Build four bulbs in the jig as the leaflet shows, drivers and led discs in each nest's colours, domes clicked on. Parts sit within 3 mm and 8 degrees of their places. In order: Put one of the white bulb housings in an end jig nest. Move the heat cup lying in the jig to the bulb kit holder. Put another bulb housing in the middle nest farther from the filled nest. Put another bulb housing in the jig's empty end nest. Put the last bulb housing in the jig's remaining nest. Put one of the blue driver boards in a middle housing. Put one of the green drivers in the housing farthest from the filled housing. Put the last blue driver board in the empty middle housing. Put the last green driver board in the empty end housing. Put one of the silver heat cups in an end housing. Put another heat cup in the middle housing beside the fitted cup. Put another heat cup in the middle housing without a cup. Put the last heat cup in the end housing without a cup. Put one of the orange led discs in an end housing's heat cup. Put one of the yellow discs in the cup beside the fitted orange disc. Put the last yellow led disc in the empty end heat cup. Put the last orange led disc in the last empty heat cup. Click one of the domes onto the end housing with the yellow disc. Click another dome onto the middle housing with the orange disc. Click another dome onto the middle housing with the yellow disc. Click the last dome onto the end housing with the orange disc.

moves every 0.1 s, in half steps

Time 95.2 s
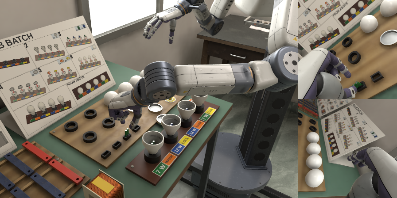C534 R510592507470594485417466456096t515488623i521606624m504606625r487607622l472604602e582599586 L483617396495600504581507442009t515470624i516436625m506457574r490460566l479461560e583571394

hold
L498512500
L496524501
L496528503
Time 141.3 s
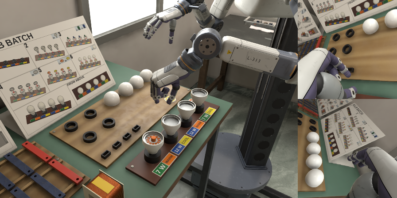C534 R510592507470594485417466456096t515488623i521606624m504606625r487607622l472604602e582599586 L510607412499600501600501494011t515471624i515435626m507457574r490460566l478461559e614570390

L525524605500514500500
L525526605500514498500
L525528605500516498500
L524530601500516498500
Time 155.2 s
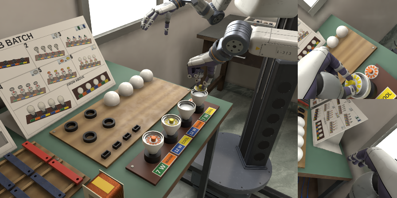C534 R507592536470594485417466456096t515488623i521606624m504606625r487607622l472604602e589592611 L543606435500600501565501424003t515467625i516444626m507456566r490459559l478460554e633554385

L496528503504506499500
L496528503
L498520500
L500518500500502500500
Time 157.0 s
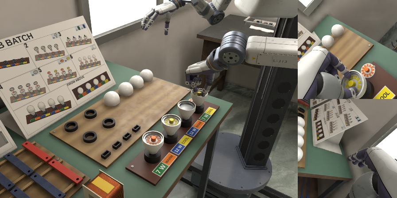C534 R507592536470594485417466456096t515488623i521606624m504606625r487607622l472604602e589592611 L542612435500600503563502422010t515472625i515437625m507457571r490459562l478460557e631556385

Lm500500502
Lm500500502r500500502
Lm500500502r500500502
L498498500l500500501
L495482505i499500500r500501501
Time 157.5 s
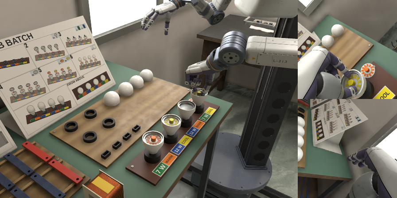C534 R507592536470594485417466456096t515488623i521606624m504606625r487607622l472604602e589592611 L542612435500600503563502422009t515470625i515435625m507457574r490459565l479461559e631556385

L488466514498504500500t499501500i499500500r500501501
L474456537493508505500t500501500
L463462555486508513500
L472492560481504520500
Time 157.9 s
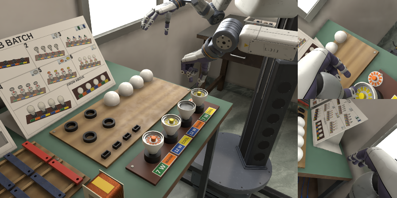C534 R507592535470594485417466456096t515488623i521606624m504606625r487607622l472604602e589592611 L539605440498600499560501420010t515471625i515435625m507457574r490460566l478461560e622554382

L491528550480498524500
L506550544479494528500
L511556541479494530500
L513558538479494530500
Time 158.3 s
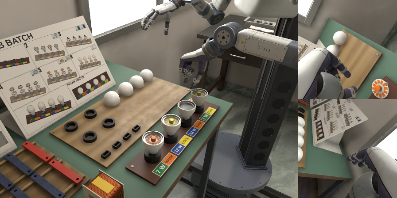C534 R507592535470594485417466456096t515488623i521606624m504606625r487607622l472604602e589592611 L536611449482597484561499421010t515471625i515435625m507457574r490460566l478461560e624565389

L514556530479494528500
L521548513482494524500
L527534491487496517500
L528520475492498510500
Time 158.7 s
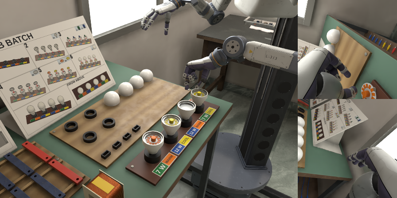C534 R507592536470594485417466456096t515488623i521606624m504606625r487607622l472604602e589592611 L540622453465589470565500424010t515471625i515435625m507457574r490460566l478461560e638574402

L525510467
L514504477
hold
hold
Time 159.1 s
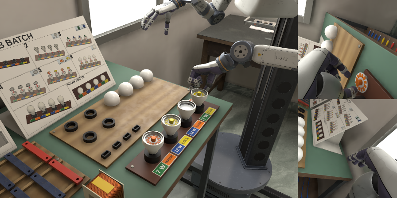C534 R507592535470594485417466456096t515488623i521606624m504606625r487607622l472604602e589592611 L543623449464588469565500424010t515471625i515435625m507457574r490460566l478461560e643569400

hold
hold
L500510498
L500520498500500502500
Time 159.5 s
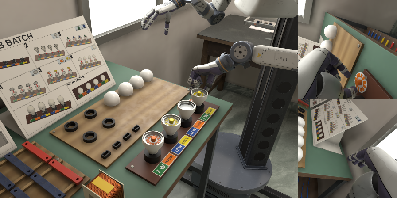C534 R507592536470594485417466456096t515488623i521606624m504606625r487607622l472604602e589592611 L543624449464588469565500424010t515471625i515435625m507457574r490460566l478461560e643569400

L500522498
L500518498
L500514498
L500510498
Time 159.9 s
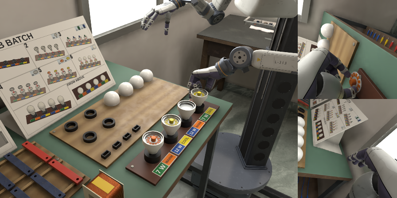C534 R507592536470594485417466456096t515488623i521606624m504606625r487607622l472604602e589592611 L543628448463587469565500424010t515471625i515435625m507457574r490460566l478461560e643570401

L500506500
hold
hold
hold
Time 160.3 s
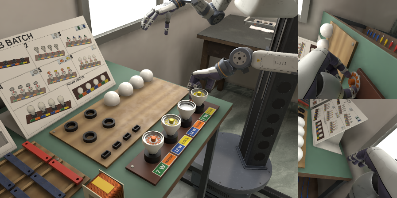C534 R507592536470594485417466456096t515488623i521606624m504606625r487607622l472604602e589592611 L543628448463587469565500424010t515471625i515435625m507457574r490460566l478461560e644570402

hold
Lt500494500i501505500
hold
Lt500494500i501505500
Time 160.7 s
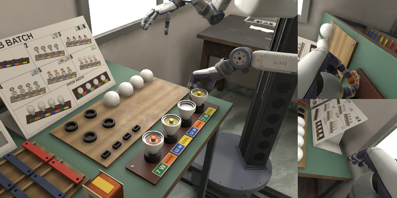C534 R507592536470594485417466456096t515488623i521606624m504606625r487607622l472604602e589592611 L543628448463587469565500424006t515468625i516437626m507457574r490460566l478461560e644570402

L500502500t500497499i500502499
Lt501493498i501506498m500500498r500500498l501500498
Lm500500497r500500497
Ll501500497
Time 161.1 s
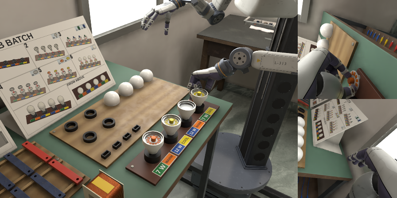C534 R507592536470594485417466456096t515488623i521606624m504606625r487607622l472604602e589592611 L543628448463587469565500424006t515468625i516438625m507457572r490460564l479461558e644570402

Lm500500497r500500497
Lm500500497r500500497l500500498
hold
Lm500500497r500499498l500499498
hold
L498500500t500494498
L496498503t500498499i500502500m499500502r500500502l500500501
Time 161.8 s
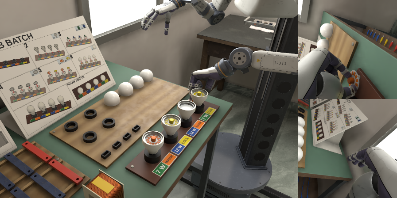C534 R507592536470594485417466456096t515488623i521606624m504606625r487607622l472604602e589592611 L543628448463587469565500424006t515468625i516438625m507456567r490459560l479460555e643570402

Lt500502499i499498500m499499504r500500505l500501504
Lt500503500i499497500
Lt500503500m500499504r500500504l501501503
hold
Ll500500501
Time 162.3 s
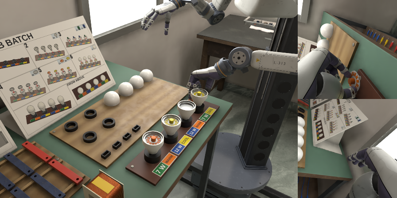C534 R507592536470594485417466456096t515488623i521606624m504606625r487607622l472604602e589592611 L542628449463587469565500424011t515471624i515435625m506456572r490460565l479461559e643571402

Lm500500501l500500501
Lm500501501
hold
Lt500495500i500505500
L498500500
L498500502t500495500i500506500
Lt500495500i501506500
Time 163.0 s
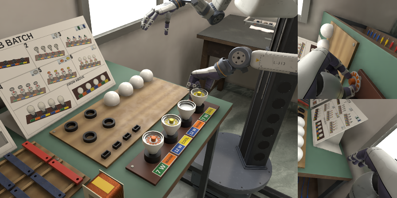C534 R507592536470594485417466456096t515488623i521606624m504606625r487607622l472604602e589592611 L542628449463587469565500424004t515467624i515439626m506457574r490460566l479461560e643571402

Lt500496500i501506500
Lt500499499i500502499
Lt501495498i501506498m500500499r500500498l500500499
Lt501494498m500500497r500500497l501500497
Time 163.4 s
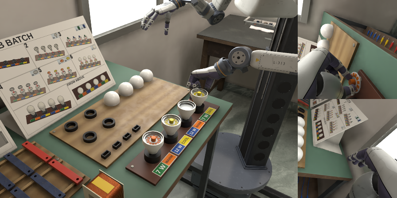C534 R507592536470594485417466456096t515488623i521606624m504606625r487607622l472604602e589592611 L542628449463587469565500424002t515466624i516442626m506457574r490460566l479461560e643571402

L494494503500498500500t501493498i501506498
L487482508500494500500m500500497r500500497
L469472518500488500500m500500497r500500497l500500497e482544536
L448466526500480500500m500500497
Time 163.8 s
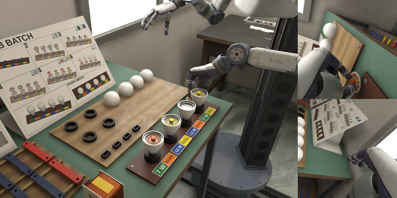C534 R507592535470594485417466456096t515488623i521606624m504606625r487607622l472604602e589592611 L539625450464587467568500427002t515466624i516442625m506456570r490460562l479461556e641575405

L437456513500476500500
L438442483500476500500m500500497r500499498l500499499
L448436450500482500500
L461436428500486500500
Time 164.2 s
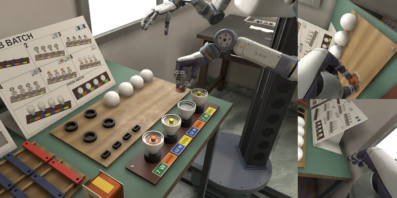C534 R507592536470594485417466456096t515488623i521606624m504606625r487607622l472604602e589592611 L528614448470587462578500438002t515465624i516442626m506456567r490459560l479460554e630585410

L475444415500488500500
L490454408500490500500e505456450
L506472408e533446456
L520488407
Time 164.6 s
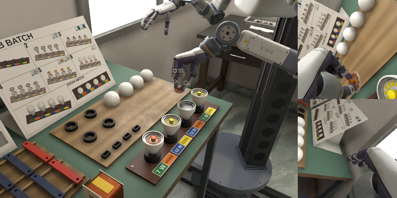C534 R507592536470594485417466456096t515488623i521606624m504606625r487607622l472604602e589592611 L525605430473588461582500443002t515465624i516442625m506456566r490459559l479460554e630576400

L526500420498498500500
L524504439
L515504461
L507502482
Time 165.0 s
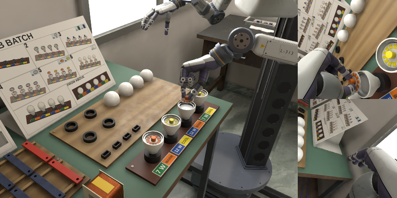C534 R507592535470594485417466456096t515488623i521606624m504606625r487607622l472604602e589592611 L530605417473587460583500444002t515465624i516442625m506456566r490459559l479460554e640567397

hold
hold
hold
L500516500503500504500
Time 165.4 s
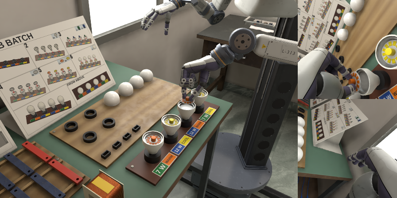C534 R507592536470594485417466456096t515488623i521606624m504606625r487607622l472604602e589592611 L530605416472587460583500444002t515465624i516442625m506456566r490459559l479460554e640566397

L500530498505498505500
L502530498
L500520498
L500516500
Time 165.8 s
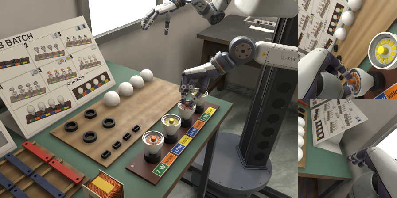C534 R507592536470594485417466456096t515488623i521606624m504606625r487607622l472604602e589592611 L530611416471588461583503445002t515465624i516442625m506456566r490459559l479460554e642568399

L500516500
L500510500
hold
hold
Lt501496499i501505499
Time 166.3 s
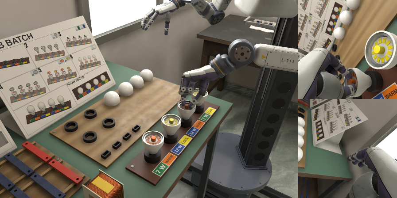C534 R507592536470594485417466456096t515488623i521606624m504606625r487607622l472604602e589592611 L530613416471588461583503445002t515465624i516442626m506456566r490459559l479460554e642569400

L500498500t500499500i500502500
Lt500501500i500499500
Lt500503500i500497500
Lt500504500i500496500
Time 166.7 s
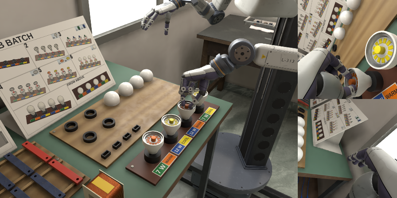C534 R507592536470594485417466456096t515488623i521606624m504606625r487607622l472604602e589592611 L530612416471588461583503445005t515468624i516440626m506456566r490459559l479460554e642569400

hold
Lt500501500i499497500m500500502r500500502l500500501
Lm500501503l500500502
L500488500502500500500
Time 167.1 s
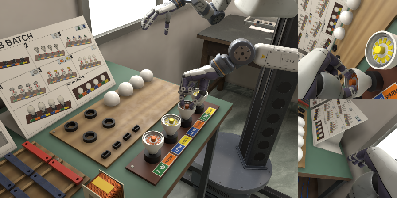C534 R507592536470594485417466456096t515488623i521606624m504606625r487607622l472604602e589592611 L530612416471588461583503445007t515469624i515437626m507457568r490459561l478460555e642569400

L498464502t500501500m500500502r500500502
L490450522504502497500t500511500i500489499m500500502r500500502l500500502
L475450553507506493500t500523500i500478499m500500502
L461466580510508490500t500522500i500478500m500500502r500500502
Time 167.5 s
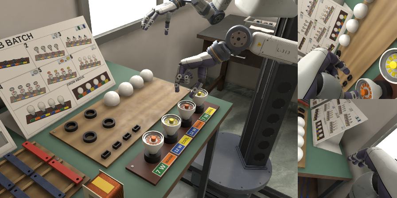C534 R507592536470594485417466456096t515488623i521606624m504606625r487607622l472604602e589592611 L527603423473590465582503443029t515483625i515422625m507457571r490459563l478460557e637568396

L454488596514510487500t500515500m500499503r500500502l500500502
L453504602514510485500m500499503e389544502
L453512600514510485500r500500502e390552520
L453516602516510485500r500501501l501501501e395556537
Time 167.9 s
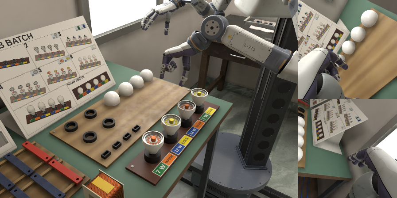C534 R507592535470594485417466456096t515488623i521606624m504606625r487607622l472604602e589592611 L517604443480595475578500437044t515493624i515413626m507456574r490459565l478460559e615576396

L453516602516510485500e401554548
L453516602516512487500e407550559
L453516602514512487500
L453518602514510487500
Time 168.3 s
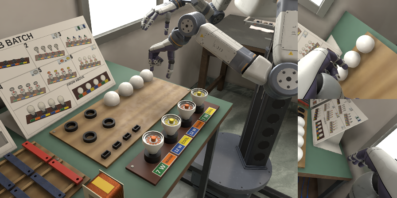C534 R507592535470594485417466456096t515488623i521606624m504606625r487607622l472604602e589592611 L508608464488598486573499432044t515494624i515413626m507456574r490460566l479461560e595587407

R500500500 L453518602516510487500
L455520600516510487500
L454520596514510487500
L462522582512508490500
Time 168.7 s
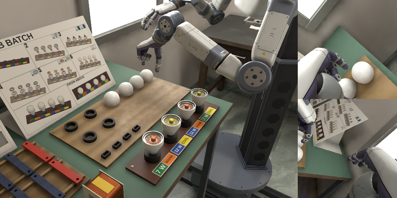C534 R507592535470594485417466456096t515488623i521606624m504606625r487607622l472604602e589592611 L500612482496600496569499427044t515494624i515413626m507456574r490460566l479461560e579592421

L472524560509506492500
L486522533
L494512513
L498502502502500500500
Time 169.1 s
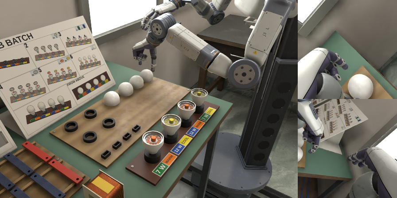C534 R507592536470594485417466456096t515488623i521606624m504606625r487607622l472604602e589592611 L496616491500600499567500425044t515494624i515413626m507456574r490460566l479461560e574593428

hold
hold
L500516498
L502532498
